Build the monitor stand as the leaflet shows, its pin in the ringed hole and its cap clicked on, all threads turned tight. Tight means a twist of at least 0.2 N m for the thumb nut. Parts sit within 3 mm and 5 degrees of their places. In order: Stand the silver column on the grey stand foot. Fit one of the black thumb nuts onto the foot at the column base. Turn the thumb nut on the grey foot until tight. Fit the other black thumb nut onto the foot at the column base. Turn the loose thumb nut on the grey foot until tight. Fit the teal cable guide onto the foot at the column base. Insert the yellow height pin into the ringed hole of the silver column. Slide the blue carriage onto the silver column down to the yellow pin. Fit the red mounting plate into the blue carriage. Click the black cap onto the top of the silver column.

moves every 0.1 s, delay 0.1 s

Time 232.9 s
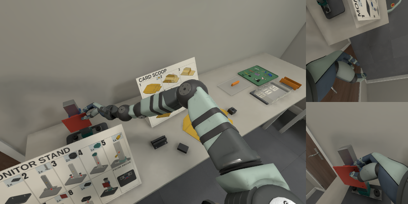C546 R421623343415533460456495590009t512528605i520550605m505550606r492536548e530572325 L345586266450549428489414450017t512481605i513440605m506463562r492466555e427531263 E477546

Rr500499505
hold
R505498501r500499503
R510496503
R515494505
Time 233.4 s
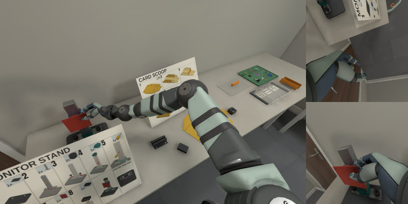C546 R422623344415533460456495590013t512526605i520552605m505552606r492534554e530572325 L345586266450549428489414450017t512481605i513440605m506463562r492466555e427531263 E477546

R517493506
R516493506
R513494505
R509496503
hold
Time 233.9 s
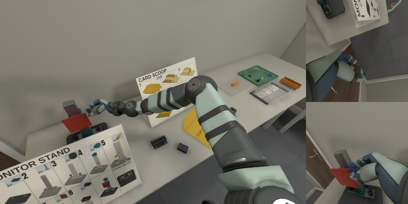C546 R429620347415533460456495590013t512526605i520552605m505552606r492534555e536569326 L345586266450548428489414450017t512481605i513440605m506463562r492466555e427531263 E477546

hold
R503500499t500501500
R513503498500501499500t500497500i500503500m500503500
R525506498500503498500t500494500i500507500m500507500
R539510497499505498500t500490500i500510500m500510500
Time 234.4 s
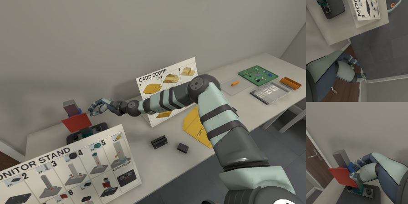C546 R432620347415533460456495590013t512526605i520552605m505552606r492534555e539568326 L345586266450549428489414450017t512481605i513440605m506463562r492466555e427531263 E477546

R549513495498506498500t500489500i500511500m500511500
R553517494496506497500t500488500i500511500m500511500
R553517494494506497500t500489500i500511500m500511500
R552518493492507496500e540502495
R551519492491508495500i500504500e540501492
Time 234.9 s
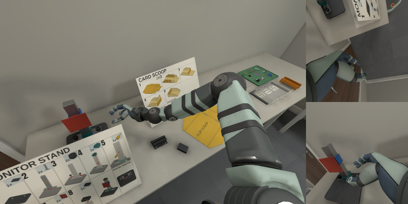C546 R456628346412536468466503594044t512511605i520568605m505568606r492534555e557567326 L345586266450548428489414450017t512481605i513440605m506463562r492466555e427531263 E477546

R550521490492509492500
R549521488492511490500
R547520487495513489500
R546520485498513488500
R546518485500513487500
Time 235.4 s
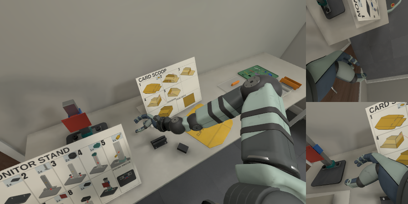C546 R483639341413545479487519597052t512507605i520572605m505572606r492534555e576565320 L345585266450548428489414450017t512481605i513440605m506463562r492466555e427530263 E477546

R548516485502514487500
R550514484504513489500
R551513484504512490500
R551512485504512491500
R552511486505511491500
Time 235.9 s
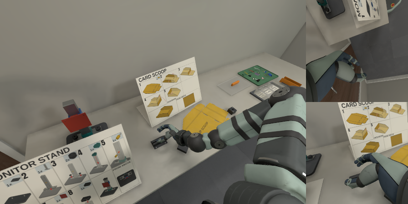C546 R510649335423563502515515598052t512507605i520572605m505572606r492534555e594569310 L345585266450548428489414450017t512481605i513440605m506463562r492466555e427531263 E477546

R552511486505511491500
R551511486504511492500
R549513487504511493500
R545513489504511493500
R533513492502510493500
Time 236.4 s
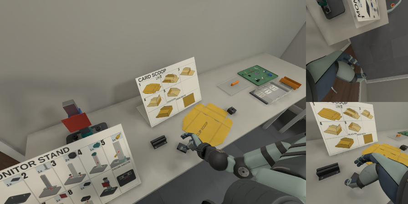C546 R537655330435573522537504593052t512507605i520572605m505572606r492534555e611579291 L344585266450548428489414450017t512481605i513440605m506463562r492466555e426531264 E477546

R517510496500507495500e512521470
R507506498500504498500e508516477
Re503507490
hold
R499499499
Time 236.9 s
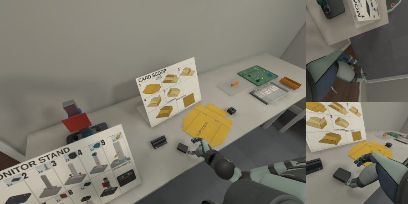C546 R547661328443576530547500588052t512507605i520572605m505572606r492534555e616587280 L344586266450548428489414450017t512481605i513440605m506463562r492466555e426531264 E477546

R498500499
R494505501500501500500
R489511503499501500500
R485515504
R485516505
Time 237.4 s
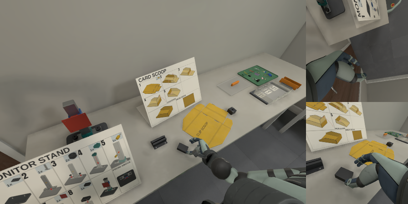C546 R544663329443577530548500588052t512507605i520572605m505572606r492534555e617596272 L344586266450548428489414450017t512481605i513440605m506463562r492466555e426531264 E477546

R487514505
R491510503
R496505501
R499501499
hold
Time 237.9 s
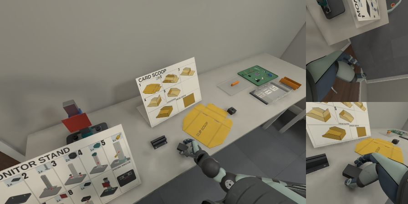C546 R539670331443577530547501588052t512507605i520572605m505572606r492534555e613610265 L344586266450548428489414450017t512481605i513440605m506463562r492466555e426531264 E477546

hold
R500499499
hold
R499499499
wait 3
E508498
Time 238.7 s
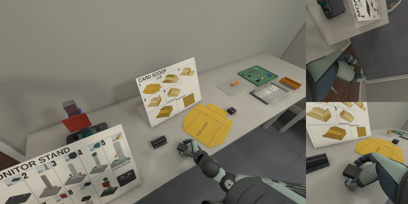C546 R538670331443577530547501588052t512507605i520572605m505572606r492534555e613610265 L344586266450548428489414450017t512481605i513440605m506463562r492466555e426531264 E477546

E532490
E564481
E592472
E603469
E593472
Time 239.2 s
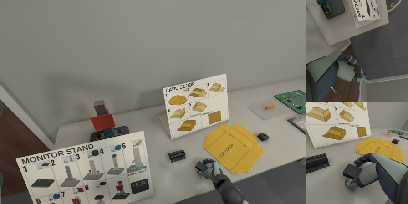C542 R565671317453577544569501572052t512507605i520572605m505572606r492534555e619612233 L360587306433548444476414454017t512481605i513440605m506463562r492466555e438533282 E493541

E564481
hold
hold
hold
hold
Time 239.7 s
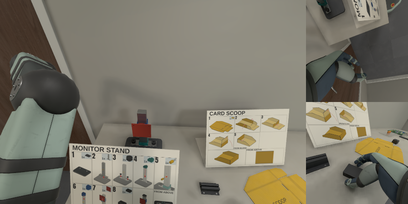C537 R587673295467577555586501550052t512507605i520572605m505572606r492534555e616614199 L387589341420548465465414463017t512481605i513440605m506463562r492466555e456535296 E509536

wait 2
Ri500499500m500499500
Rt500503500i500496500m500495500
Rt500504500i500495500
Ri500495500m500494500
Rt500504500i500495500m500494500
Rt500503500i500495500m500494500
Rt500504500i500495500m500494500
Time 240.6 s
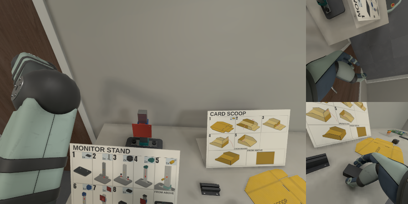C537 R587673295467577555587501550042t512511605i520566605m505566606r492534555e615614199 L388589341420548465465414463017t512481605i513440605m506463562r492466555e456535296 E509536

Rt500504500i500495500m500494500
Rt500504500i500495500m500494500
Rt500505500i500495500m500494500
Rt500500499i500495500m500499499
Rt500505499i500498499m500496498
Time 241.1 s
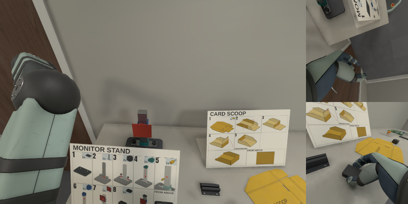C537 R587673295467577555587501550032t512514605i520559606m505558606r492534555e615614199 L388589341420548465465414463017t512481605i513440605m506463562r492466555e456535296 E509536

Rt501517496i499494498m500491496r500500499
Rt503528493i499490497m500487495r500500497
Rt503533490i498486496m499485494
Rt503531490e495505495
Rm499484494r500500498e491508490
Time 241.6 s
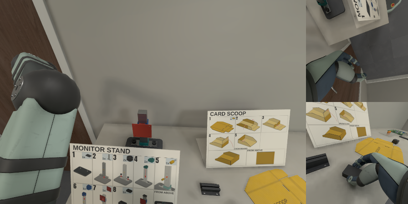C537 R587673295467577555587501550029t513516604i520557605m506558605r492534553e615614199 L388589341420548465465414463017t512481605i513440605m506463562r492466555e456535296 E509536

R499500499m500483493r500500498e489510489
R499495499r500500498e494504493
R500487499e504493499
R499475503500497501500t501524493i499490497m499483493r500500498e518475509
R497466506501494501500t501520495i499493498m499486494e532452524
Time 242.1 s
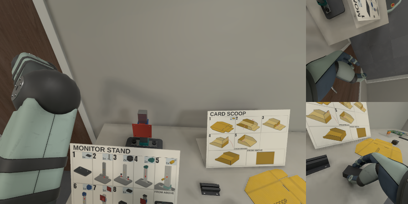C537 R587671295467577555587501550027t513518604i519556605m506559606r492534550e613615195 L388589341420548465465414463017t512481605i513440605m506463562r492466555e456535296 E509536

R490464516501489503500r500500498e536438542
R483467527502486505500t500520495r500501498e530437555
R482476530502487506500e518444561
R482486528502489506500e509456561
R482493525502491506500
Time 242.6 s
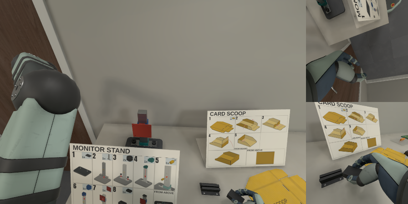C537 R580654305453573549575504566027t513517604i519555605m505558606r492535548e627587217 L388589341420548465465414463017t512481605i513440605m506463562r492466555e456535296 E509536

R480495524502491506500r499501499
R479494532504490506500
R474495539505488508500
R470496542505487508500
R469495542505488507500t500522494m500485494
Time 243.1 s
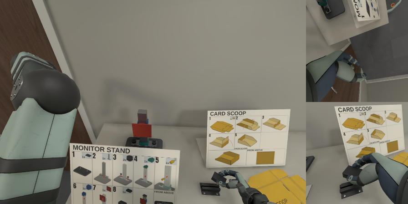C537 R568651321435563542560509579027t513517604i519555605m505558606r491536547e624574246 L388589341420548465465414463017t512481605i513440605m506463562r492466555e456534296 E509536

R468492541506488507500t500525492i499491497m500484493
R467488539506488506500t501528491i499490497m500483493
R467484537505489504500t501529490i499489497m499482492
R466480535504490502500m499482492
R465477532504491500500
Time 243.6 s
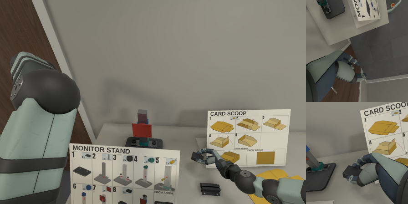C537 R550646343420552531540506592027t512517604i520555605m505558606r491536546e613573267 L388589341420548465465414463017t512481605i513440605m506463562r492466555e456534295 E509536

R465474530503492498500
R465471528502493496500
R464468526502493495500
R463466523501494494500e472479517
R464466521500495493500
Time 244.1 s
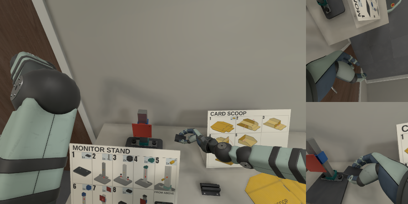C537 R531632358418554521525501597026t512518604i520555605m504559606r491536546e599565280 L388589341420548465464414463017t512481605i513440605m506463562r492466555e456534295 E509536

R464465519500495493500
R463464518499495493500
R462464517499496492500
R462464516499496492500
R461465515499496492500
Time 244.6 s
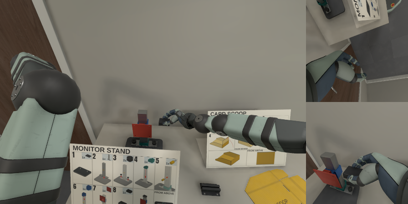C537 R511614369424564513516499599026t512518604i520555605m504559606r491536546e581553286 L388589341420548465464414463017t512481605i513440605m506463562r492466555e456534295 E509536

R460467515499496492500
R459475515499496491500
R461483514499497492500
R473499509499497495500
R488511504
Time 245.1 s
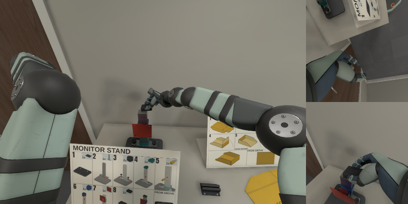C537 R490600377435575506509500600026t512518604i520555605m504559606r491536546e556548289 L388589341420549465464414463017t512481605i513440605m506463562r492466555e457534295 E509536

R498510500500499499500
hold
hold
hold
hold
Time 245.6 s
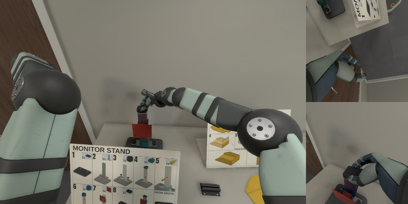C537 R486603378436577504507500600026t512518604i520555605m504559606r491536546e552551290 L388589341420548465464414463017t512481605i513440605m506463562r492466555e456534295 E509536

R501499499
R502499499501500501500
R502500498502500503500
R502500497502500504500
R502500497502501504500
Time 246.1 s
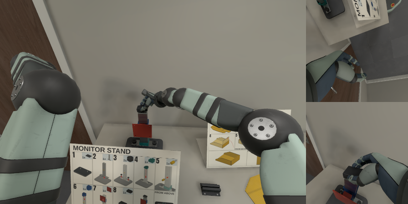C537 R486603378435576505507499600026t512518604i520555605m504559606r491536546e553551291 L388590341420549465464414463017t512481605i513440605m506463562r492466555e457534295 E509536

R502500498502501504500
R502501498502500504500t500528491i498489496m500481492
R502501498503500504500
R501500497503500504500
R502500497502500504500
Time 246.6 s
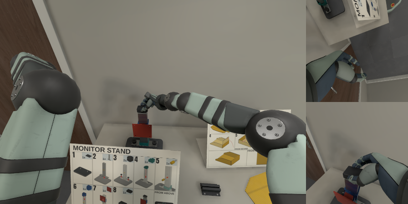C537 R487604378430571509507495600026t512518604i519555605m504559606r491536546e557552291 L388589341420549465464414463017t512481605i513440605m506463562r492466555e457534295 E509536

R502500497502500504500
R501500498503500504500
R501500498503500504500
R502501498502501504500
R502500498502501504500
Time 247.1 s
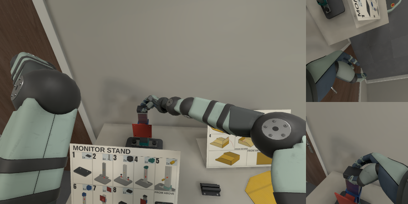C537 R487604377425565512508492599026t511517604i519555605m504559606r491536546e561554292 L388589341420549465464414463017t512481605i513440605m506463562r492466555e457534295 E509536

R501500497502500504500
R501500498502500504500
R502500498502500503500
hold
R501499498t503528490m500481491
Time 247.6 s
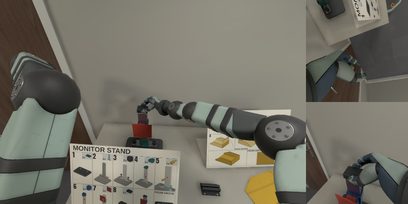C537 R487605377421559514509489599026t511517604i519555605m504559606r491536546e564556292 L388589341420549465464414463017t512481605i513440605m506463562r492466555e457534295 E509536

hold
hold
hold
hold
R502499498
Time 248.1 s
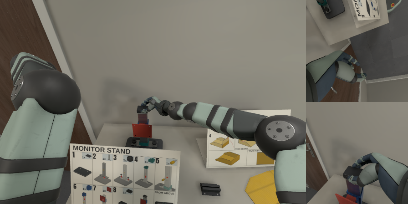C537 R487605377421559514509489599026t511517604i519555605m504558606r491536546e564556292 L388589341420549465464414463017t512481605i513440605m506463562r492466555e457534295 E509536

hold
hold
hold
R501499499499500499500
R500499499498501499500
hold
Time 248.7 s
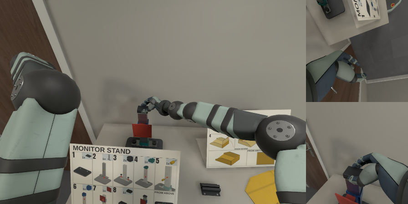C537 R487605377421560514510490599026t511517604i519555605m505558606r491536546e564556292 L388589341420549465464414463017t512481605i513440605m506463562r492466555e456534295 E509536

R500499498499501499500
R500502498
R500504498
R501505499
R501504499
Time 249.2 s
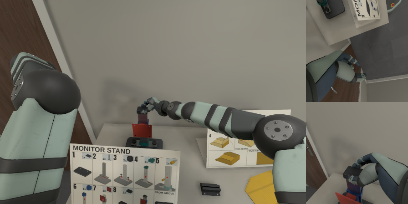C537 R487606377422561514511491599026t511517604i519555605m505559606r491536546e563555292 L388589341420549465464414463017t512481605i513440605m506463562r492466555e457534295 E509536

hold
R501500498
hold
Rt504528491
R501500499
